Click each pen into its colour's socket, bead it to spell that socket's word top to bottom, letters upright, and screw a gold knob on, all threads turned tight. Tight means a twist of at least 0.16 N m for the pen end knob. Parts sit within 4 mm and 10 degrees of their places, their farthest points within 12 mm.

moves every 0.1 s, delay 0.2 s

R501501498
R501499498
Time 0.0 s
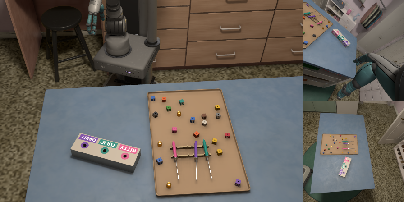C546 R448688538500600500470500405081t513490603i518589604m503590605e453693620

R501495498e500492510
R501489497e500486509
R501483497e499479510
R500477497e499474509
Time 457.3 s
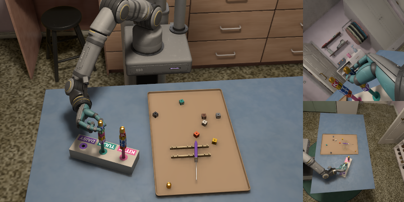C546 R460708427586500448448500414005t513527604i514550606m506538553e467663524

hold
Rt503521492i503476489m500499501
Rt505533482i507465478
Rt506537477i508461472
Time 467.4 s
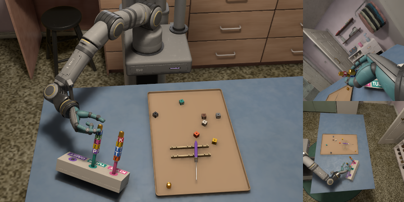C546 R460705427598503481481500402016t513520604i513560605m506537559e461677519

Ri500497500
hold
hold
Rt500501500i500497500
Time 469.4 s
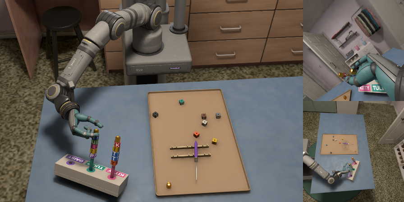C546 R459704420596503471471500404011t513523604i513557605m506537559e463677519

R497500488500507500500
R497501488500506500500
R497502488500506500500
R497502488500506500500
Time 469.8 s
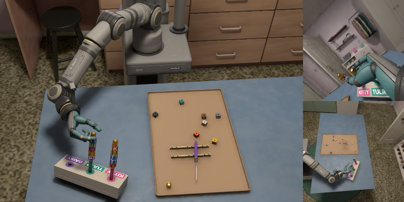C546 R458703417593503464464500407011t513523604i513558605m506537559e464676518

R497502489500507500500
R497502489500507500500
R497503489500507500500
R497503488500506500500
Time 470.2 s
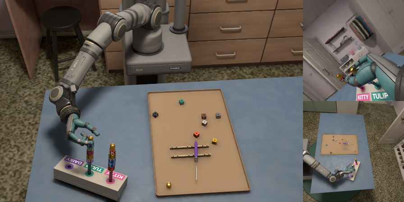C546 R457703412591504458458500409011t513523604i513558605m506537559e464678518

R497503489500506500500
R497503490500506500500
R498503492500505500500
R498503493500504500500
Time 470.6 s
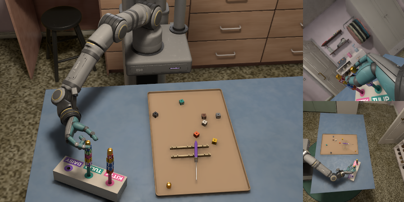C546 R455704408587504452452500413012t513523604i513558605m506537559e465679517

R498503493500504500500
R498503493500504500500
R498503494500504500500
R499504494500504500500
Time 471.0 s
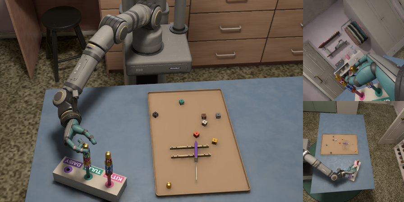C546 R455704406585504447447500415012t513523604i513559605m506537559e465680516

R499504494
R499504494500504500500
R498503494
R498503495500503500500
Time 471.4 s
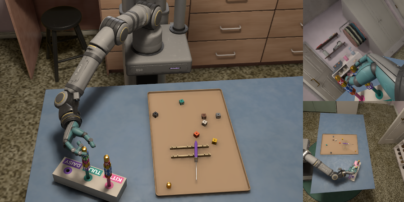C546 R454705403582504444444499417012t513523604i513559605m506537559e466681515

R499503496500503500500
R499503497
R500503497500502500500
R500503497500502499500
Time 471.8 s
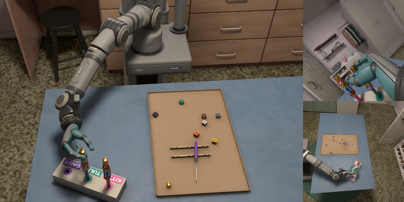C546 R453705401581504441441499419012t513523604i512559605m506537559e466682515

R500503497500502499500
R499503497
R499503497
hold
